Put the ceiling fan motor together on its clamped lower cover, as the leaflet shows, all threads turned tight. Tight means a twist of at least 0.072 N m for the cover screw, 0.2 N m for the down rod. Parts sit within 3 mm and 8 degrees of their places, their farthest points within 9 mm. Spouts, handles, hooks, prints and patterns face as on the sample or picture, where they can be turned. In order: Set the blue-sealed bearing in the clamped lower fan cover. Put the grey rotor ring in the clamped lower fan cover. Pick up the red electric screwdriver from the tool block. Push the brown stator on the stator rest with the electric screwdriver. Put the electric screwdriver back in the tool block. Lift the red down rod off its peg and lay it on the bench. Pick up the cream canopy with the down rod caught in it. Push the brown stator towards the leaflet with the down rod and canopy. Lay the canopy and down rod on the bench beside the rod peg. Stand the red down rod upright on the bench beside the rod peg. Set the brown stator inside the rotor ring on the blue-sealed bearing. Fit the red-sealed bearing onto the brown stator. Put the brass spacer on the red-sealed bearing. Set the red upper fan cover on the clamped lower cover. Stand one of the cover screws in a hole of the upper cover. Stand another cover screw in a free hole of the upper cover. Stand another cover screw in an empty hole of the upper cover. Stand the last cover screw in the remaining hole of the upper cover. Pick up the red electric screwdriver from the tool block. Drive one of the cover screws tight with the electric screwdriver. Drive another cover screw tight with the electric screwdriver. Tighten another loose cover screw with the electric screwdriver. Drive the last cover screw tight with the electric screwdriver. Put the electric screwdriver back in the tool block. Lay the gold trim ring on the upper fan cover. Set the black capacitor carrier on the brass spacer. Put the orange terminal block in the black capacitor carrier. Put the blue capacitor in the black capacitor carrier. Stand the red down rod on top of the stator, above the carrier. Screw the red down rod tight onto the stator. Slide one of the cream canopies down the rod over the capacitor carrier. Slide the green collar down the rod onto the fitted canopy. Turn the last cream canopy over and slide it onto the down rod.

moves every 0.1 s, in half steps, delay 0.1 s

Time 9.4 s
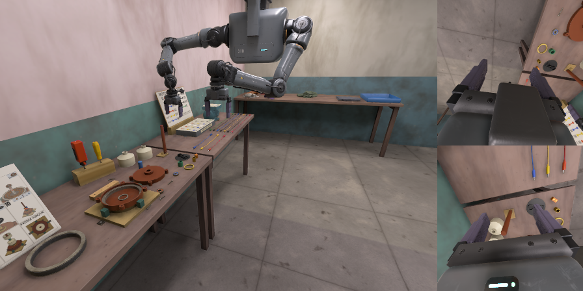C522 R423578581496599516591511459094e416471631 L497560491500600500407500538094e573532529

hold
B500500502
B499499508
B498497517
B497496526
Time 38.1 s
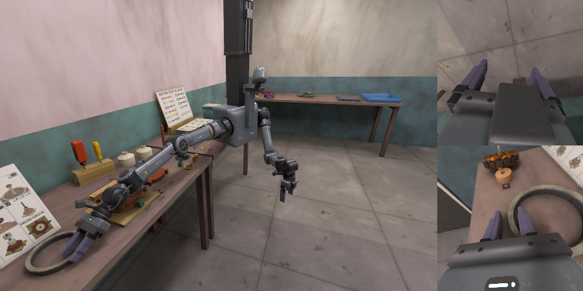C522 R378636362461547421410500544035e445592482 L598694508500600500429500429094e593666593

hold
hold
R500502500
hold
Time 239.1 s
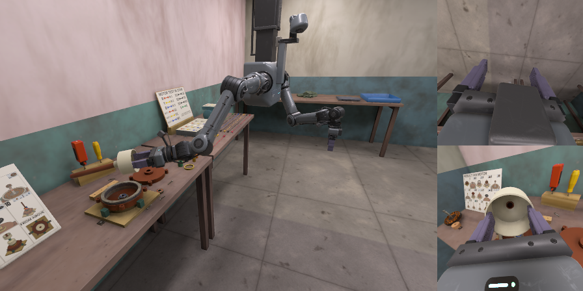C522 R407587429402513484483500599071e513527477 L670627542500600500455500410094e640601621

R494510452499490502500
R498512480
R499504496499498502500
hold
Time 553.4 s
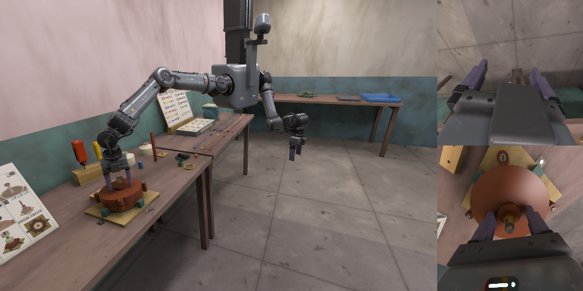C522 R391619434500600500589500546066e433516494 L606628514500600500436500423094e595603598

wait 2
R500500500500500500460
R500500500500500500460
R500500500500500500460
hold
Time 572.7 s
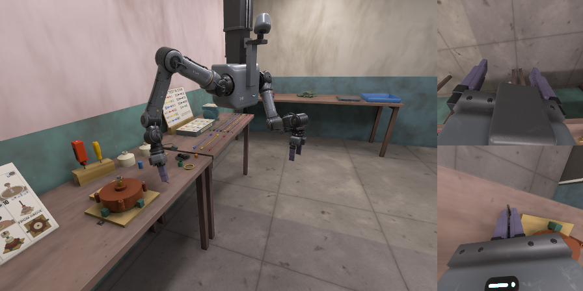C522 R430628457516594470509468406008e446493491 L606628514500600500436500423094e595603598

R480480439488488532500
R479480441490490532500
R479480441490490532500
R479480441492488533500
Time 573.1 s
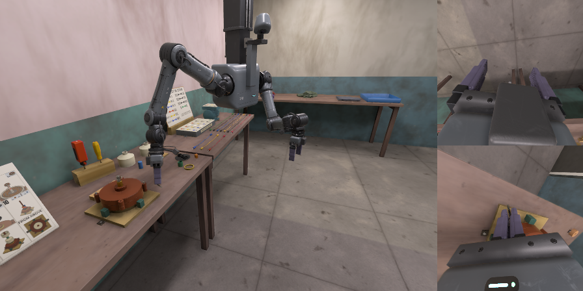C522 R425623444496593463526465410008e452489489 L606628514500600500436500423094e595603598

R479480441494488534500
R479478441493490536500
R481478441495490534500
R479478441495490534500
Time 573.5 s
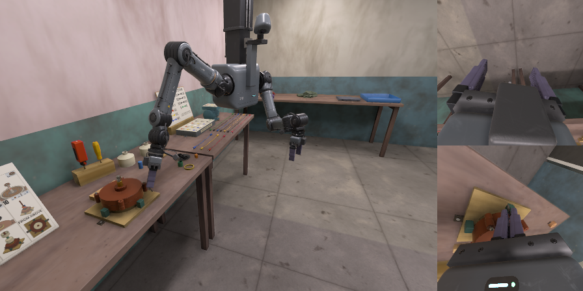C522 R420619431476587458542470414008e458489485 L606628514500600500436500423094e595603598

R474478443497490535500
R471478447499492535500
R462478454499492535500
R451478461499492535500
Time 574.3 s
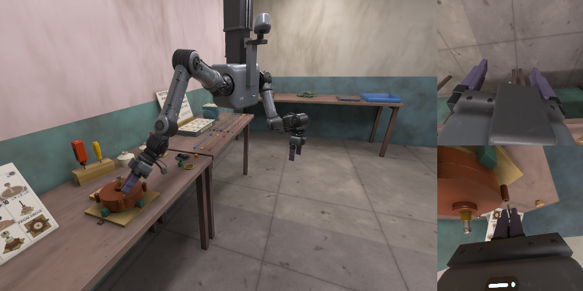C522 R402611414442566453561497421008e465499477 L606628514500600500436500423094e595603598

R489512496
R496506499
R498502499499500502500
hold
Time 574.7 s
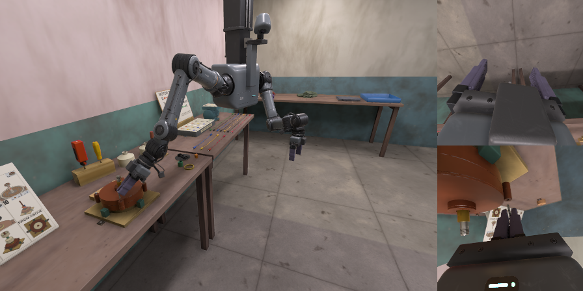C522 R400613413439564453561500421008e465502476 L606628514500600500436500423094e595603598

hold
hold
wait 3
R501502498495500494500
R503504499490500491500
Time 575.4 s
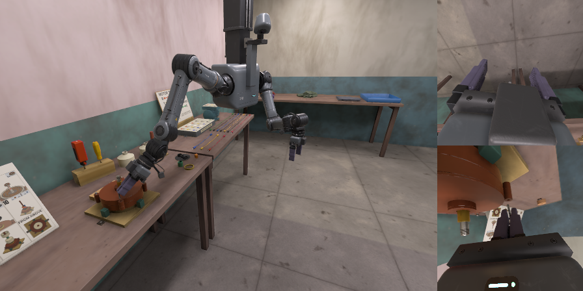C522 R400613413439564453561499421008e464501476 L606628514500600500436500423094e595603598

R502506501
R500506500496500499500
R501510498
R500512500
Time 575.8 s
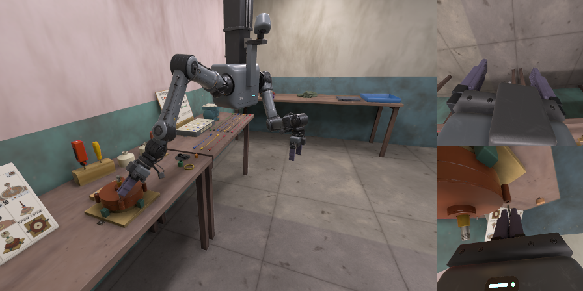C522 R401614413442564450561493421008e463502476 L606628514500600500436500423094e595603598

R500510500
R500508500
hold
hold
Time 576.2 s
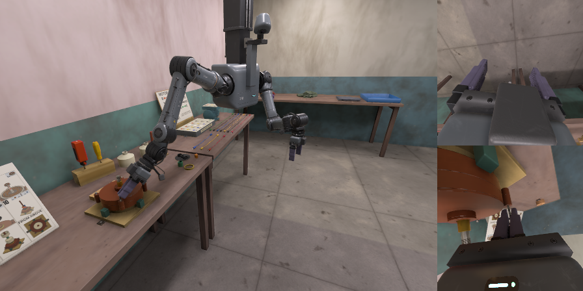C522 R401616413442564450561493421008e462504476 L606628514500600500436500423094e595603598

hold
R500504500
R500508500500500500510
R500506500500500500508
hold
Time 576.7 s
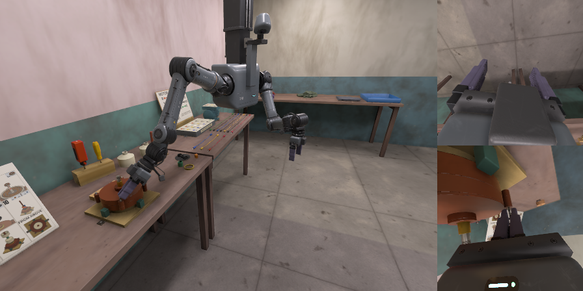C522 R401617413442564450561493421008e462505476 L606628514500600500436500423094e595603598

hold
hold
hold
R500496500
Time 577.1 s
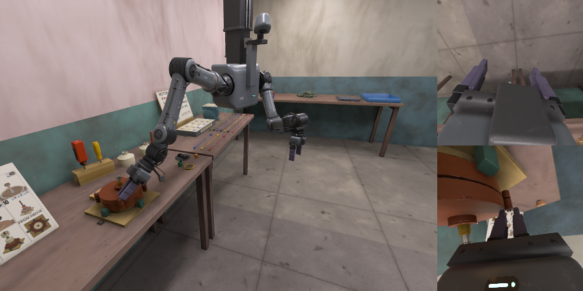C522 R401617413442564450561493421016e462505476 L606628514500600500436500423094e595603598

R500476500
R500458500
R500470500
R498490499
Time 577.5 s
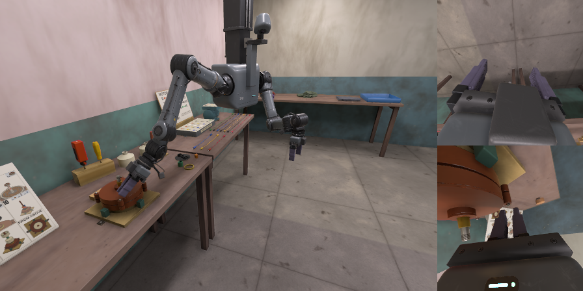C522 R401611413442564449561493421016e464500477 L606628514500600500436500423094e595603598

hold
hold
R503500499
R506500495500498500500 B500500498
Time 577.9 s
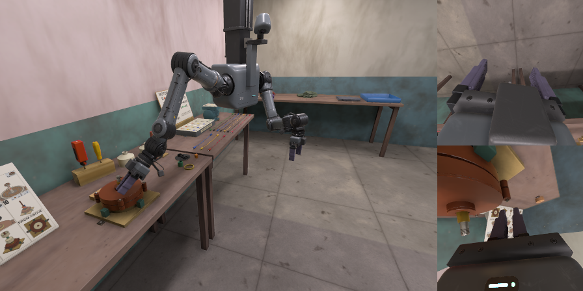C522 R400611413442564450561493421016e464500477 L606628514500600500436500423094e595603598

R513500494 B500500496
R519500487500496500500 B500500493
R527500481500496500500 B500500490
R534500477500496500500 B500500487
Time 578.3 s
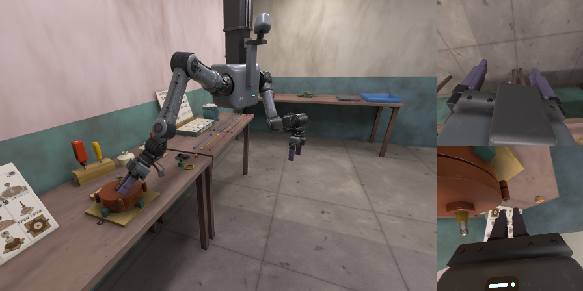C522 R401611413442564449561493421016e463500478 L605628513500600500435500424094e595603597

R540500473500494500500 B500500485
R545500470500492500500 B500500483
R550500468500492500500 B500500481
R553500464500492500500 B500500480
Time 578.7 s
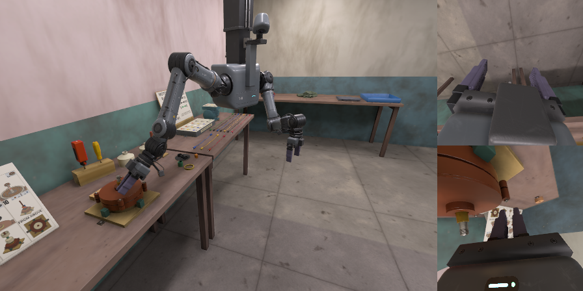C522 R401611413442564449561493421016e459500480 L600628509500600500431500427094e595603594

R556500463500492500500 B500500479
R558500462500492500500 B500500478
R558500462500492500500 B500500477
R558500462500490500500 B500500477
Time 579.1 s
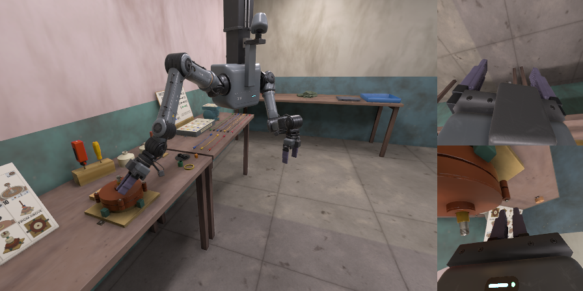C522 R401611413442564450561493421016e455501483 L594628505500600500427500432094e594603589

R558500462500490500500 B500500478
R556500463500492500500 B500500480
R551500466500492500500 B500500481
R545500470500492500500e513504494 B500500482
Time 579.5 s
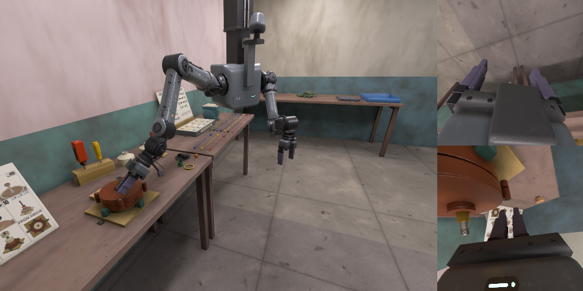C522 R400611413442564450561494421016e452501485 L587628501500600500422500437094e593603585

R542500473500494500500 B500500484
R534500477500496500500 B500500487
R529500482500496500500 B500500489
R521500486 B500500492
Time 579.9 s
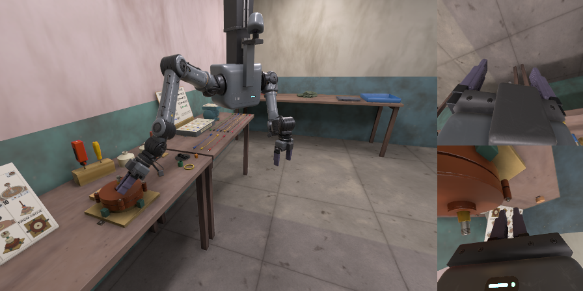C522 R400611413441564450561494421016e450502487 L582628498500600500419500441094e592603582

R513500492500498500500 B500500495
hold
hold
hold
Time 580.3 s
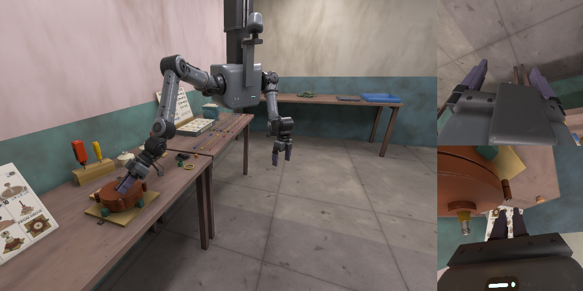C522 R400611414441564450561494421016e450502488 L581628498500600500419500442094e592603582

hold
R499468502500500500540
R497442501497504497540
R498456499475526479540
R497488501456550461540
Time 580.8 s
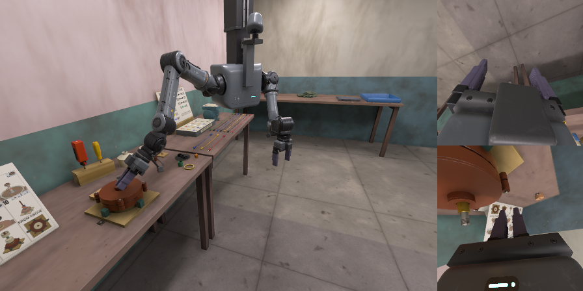C522 R400603414441564450558489419016e447496491 L581628498500600500419500442094e592603582

R499500502446560453540
R500500500444562453537
R501500498444562453500
R499500497444560453500
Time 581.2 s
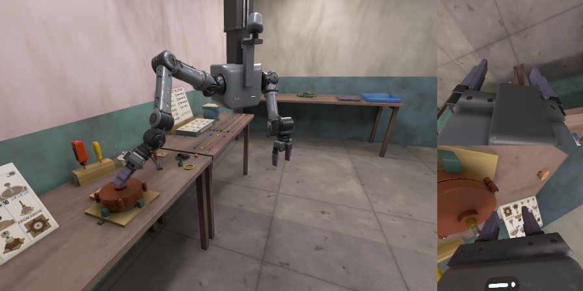C522 R400603414441564450506442419063e434501497 L581628498500600500419500442094e592603582

R500500500444560453500
R499500502444562451500
R500500500442562450500
R498500499444562453500
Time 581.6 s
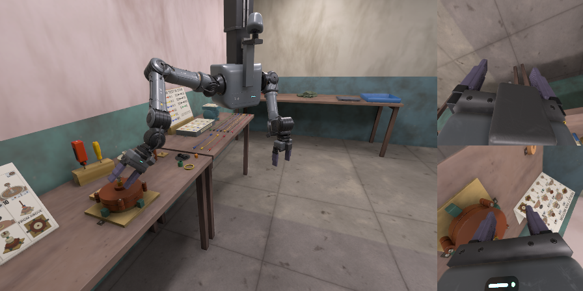C522 R400603414442564450450423460064e423510504 L581628498500600500419500442094e592603582

R500500500444562453500
R500500500444560453500
R500502500444560453500
R500502500444562453500
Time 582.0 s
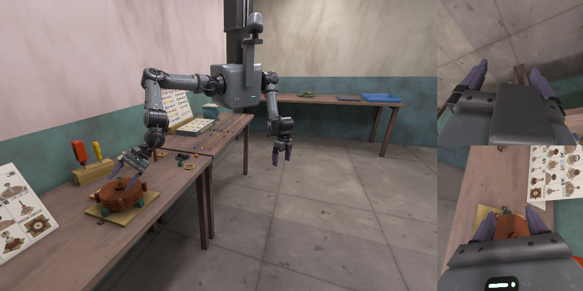C522 R400603414442564450420444522064e417519509 L581628498500600500419500442094e592603582

R500500500444562451500
R500500500444562451500
R500500500444562453500
R500500500444562453500
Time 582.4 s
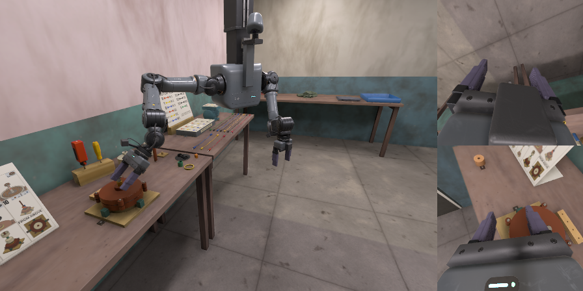C522 R400603414442564450432494573064e415523510 L581628498500600500419500442094e592603582

R500500500444562453500
R500500500444562453500
R500500500444560451500
R500500500442560450500
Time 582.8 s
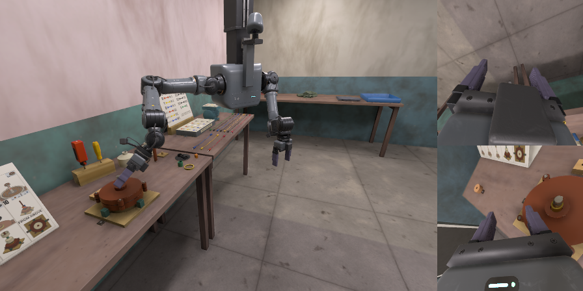C522 R400603414441564450479547586064e414524511 L581628498500600500419500442094e592603582

R498498499442562452500
R500500500444562453500
R500500500444562451500
R497496503448558454500
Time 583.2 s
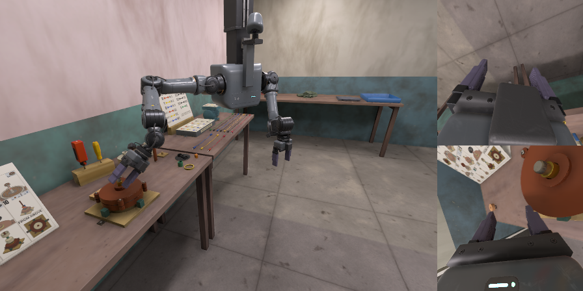C522 R400603414441563450537576553064e414525511 L581628498500600500419500442094e592603582

R483472514468538469500
R469448526487518481500
R447450542493514481500
R431468560495516475500
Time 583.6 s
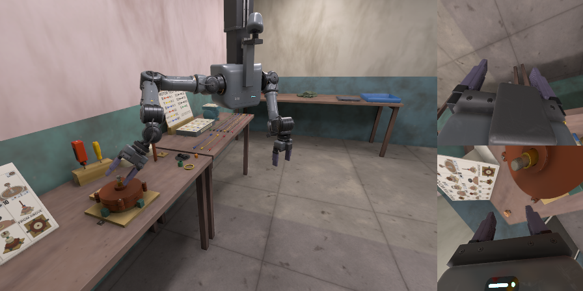C522 R395596418443566451564573524064e413511516 L581628498500600500419500442094e592603582

R424478568495520471500
R421482569495522471500
R422484566495522471500
R422484566496522472500
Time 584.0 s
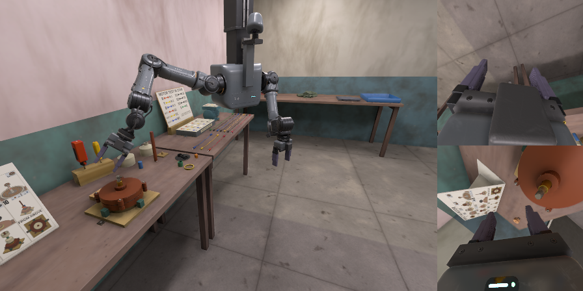C522 R378591433451575456580559509064e412497528 L581628498500600500419500442094e592603582

R424484566496524473500
R424482568496524473500
R424482568498524474500
R422482566500526475500
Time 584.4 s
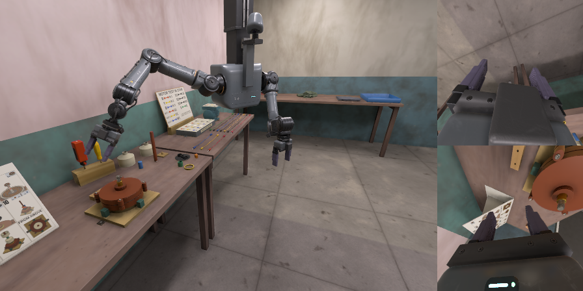C522 R361587448460583461591541492064e409493538 L581628498500600500419500442094e592603582

R422482566500526475500
R424482566500526475500
R424482568501528477500
R424484566501528477500
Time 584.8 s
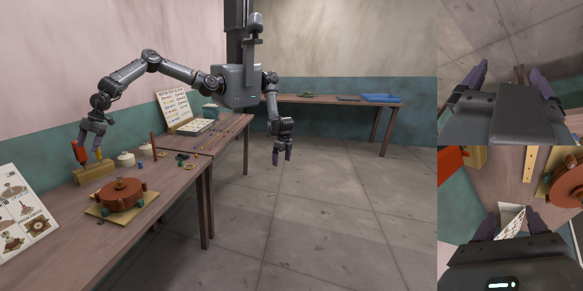C522 R344583462469590468594522473064e407495543 L581628498500600500419500442094e592603582

R422484566503528478500
R422482566505528478500
R424482568505530478500
R430484562504528480500e498554447
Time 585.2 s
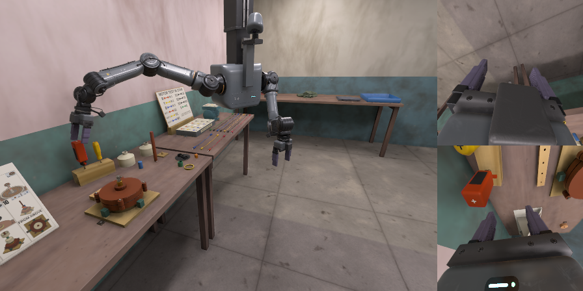C522 R327579477480595476588507453064e406503537 L581628498500600500419500442094e592603582

R457488537502516488500e501538465
R486494512501506496500
hold
hold
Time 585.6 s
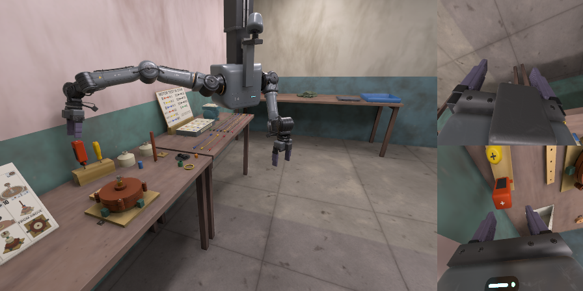C522 R320577484485597479583501444064e406508532 L581628498500600500419500442094e592603582

R489508507500504500500
R482514515501506496500
R488512513501504496500
R494504505
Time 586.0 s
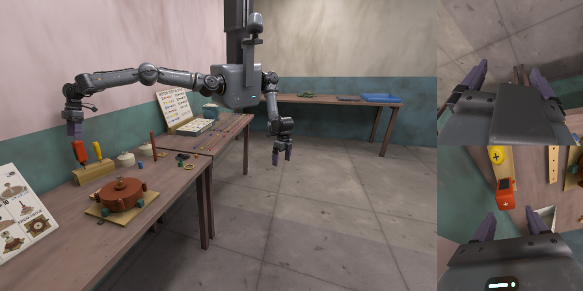C522 R317579486486597480581500442064e405513530 L581628498500600500419500442094e592603582

R497502501
R497502501
hold
hold
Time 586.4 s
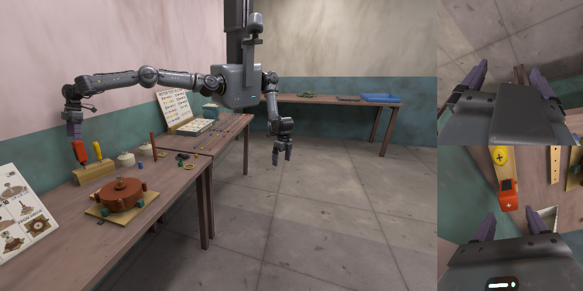C522 R317580487486597480581500442064e405514530 L581628498500600500419500442094e592603582

hold
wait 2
R500510500503502499500
R501520503506502495500
R503530503506500494500
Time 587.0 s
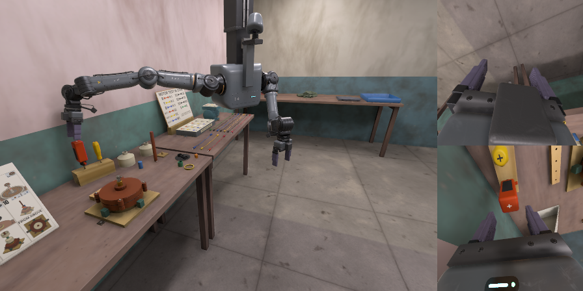C522 R317582487487598482581500441064e405517528 L581628498500600500419500442094e592603582

R501536503506500494500
R502538501505500497500
R503538499503500499500
R500538500
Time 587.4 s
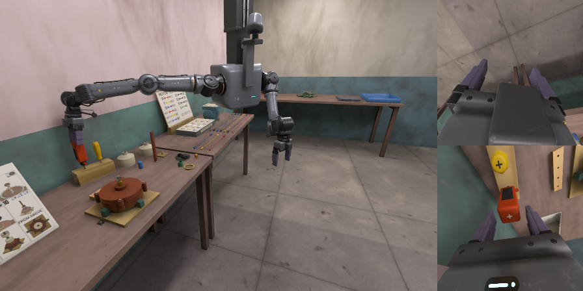C522 R317590487490598486581500441064e405524527 L581628498500600500419500442094e592603582

R498538499
R498530499
R500522500
R500512500
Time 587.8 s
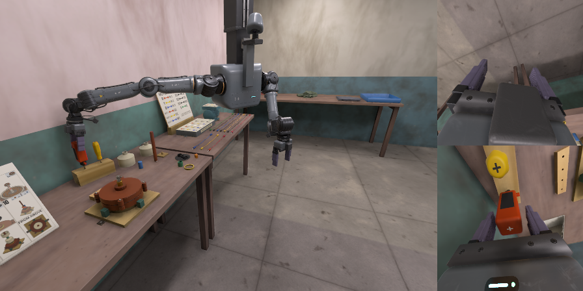C522 R317597487490599486581499441064e405527528 L581628498500600500419500442094e592603582

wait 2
R500500500500500500460
R499500502500500500460
R499500502500500500460
hold
R500500500500500500460
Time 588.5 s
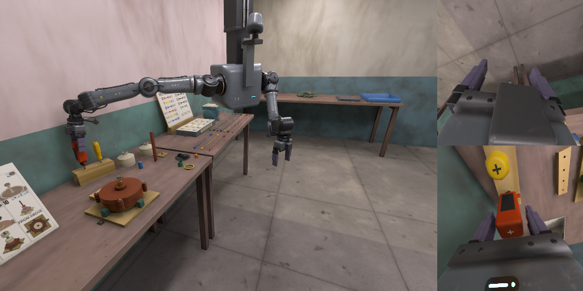C522 R317597487490598486581500441054e405527528 L581628498500600500419500442094e592603582

R500500500500500500460
R500500500500500500490
R500500500500500500490
R500500500500500500490
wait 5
R501476498
R501450498
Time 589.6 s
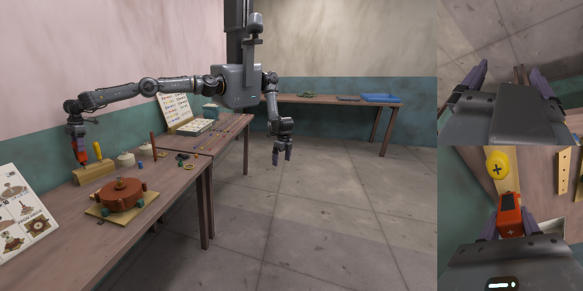C522 R317597487490599486581500441046e405526527 L581628498500600500419500442094e592603582

R498436499500500500500
R498434499
R500432500500496500500
R505434497500492500500
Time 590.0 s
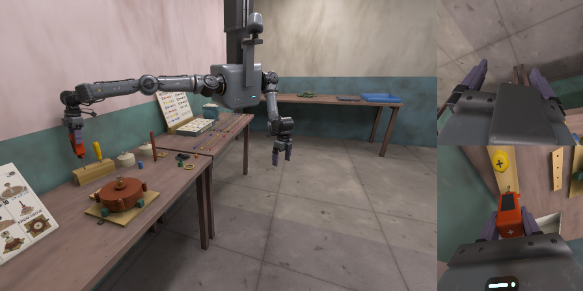C522 R317583487490599486581500441046e406522526 L581628498500600500419500442094e592603582

R525452489500486500500
R545474477502478501500
R560488469503474499500e519474473
R574492465503468499500e515458486
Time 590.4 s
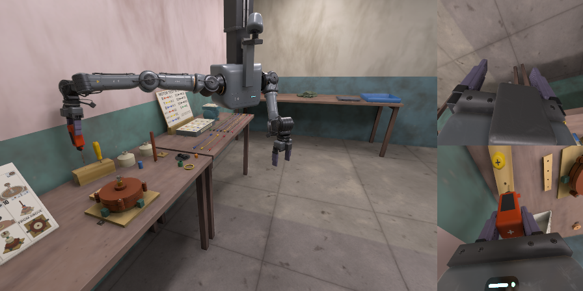C522 R324575483491599486588501452046e409517521 L581628498500600500419500442094e592603582

R584492462503464497500e509434511
R589488459503462497500e499424544
R589488459501462498500e495432555
R587488458499464497500e497448549
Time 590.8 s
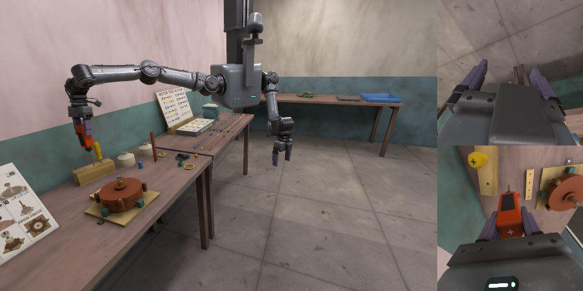C522 R342573475496599486597500477046e409502528 L581628498500600500419500442094e592603582

R587490458499464497500
R585488458500464500500
R585488458498464499500
R585490458498464499500
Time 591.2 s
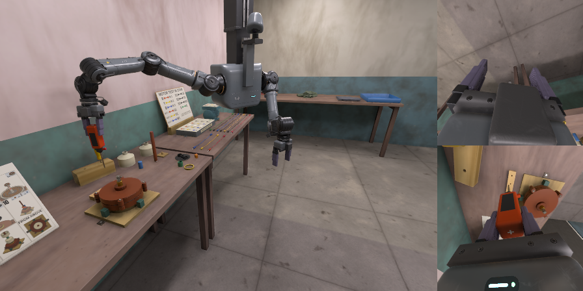C522 R361571465500599485600500505046e410495534 L581628498500600500419500442094e592602582

R582492459498464499500
R580496460499464497500
R567504467499468497500
R538512481498480499500
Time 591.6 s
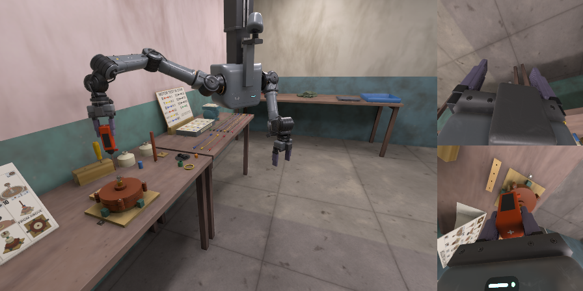C522 R379570457506599485595500532046e411493533 L581628498500600500419500442094e592602582

R510514495498490499500
R499510502
R498504499
hold
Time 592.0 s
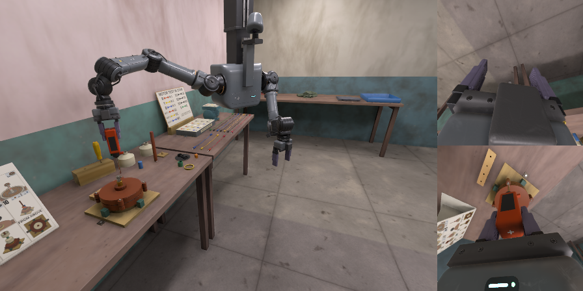C522 R382572455507599484592500539046e411494533 L581628498500600500419500442094e592602582

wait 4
R500498500
hold
hold
R499504502
R499512504497498501500
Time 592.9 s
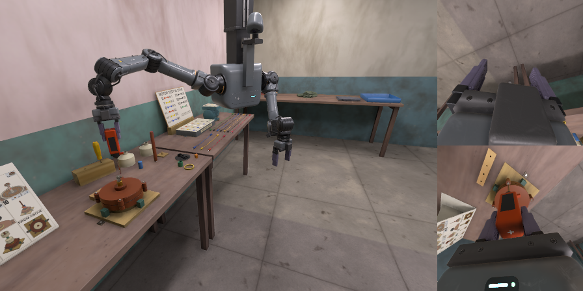C522 R382573455507599484592500538046e410494534 L581628498500600500419500442094e592602582

R499514504
R499512502
R500510500
R501508498
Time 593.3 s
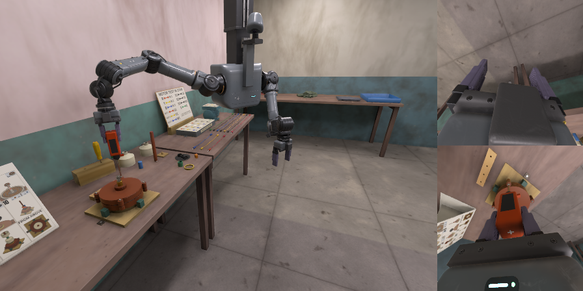C522 R382576456507598483592501539046e409496535 L581628498500600500419500442094e592602582

hold
hold
hold
R500504500
R500510500
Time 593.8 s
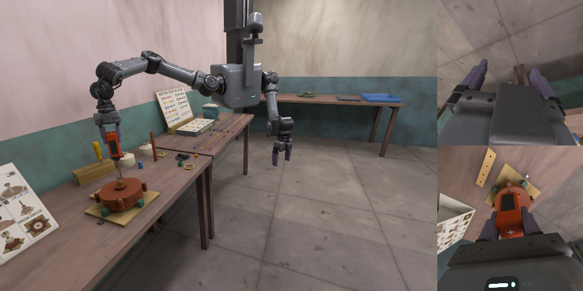C522 R381577456507598483592500539046e409496535 L581628498500600500419500442094e592602582

R500514500
R501516503
hold
R503518503
